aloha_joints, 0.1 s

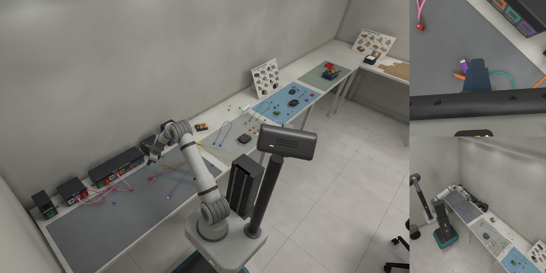R joints 101 49 93 43 32 -96, 19 -634 114, 31 -28 -91, -66 -76 0, 0. Torso joints 585. Base. Camera 617 432 1419, -54 -52 -66, -72 69 6
[1.761, 0.856, 1.628, 0.749, 0.558, -1.672, 0.00, 0.585, 0.000, 0.000, 0.000]

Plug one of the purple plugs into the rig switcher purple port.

[1.767, 0.857, 1.635, 0.755, 0.566, -1.711, 0.00, 0.585, 0.000, 0.000, 0.000]
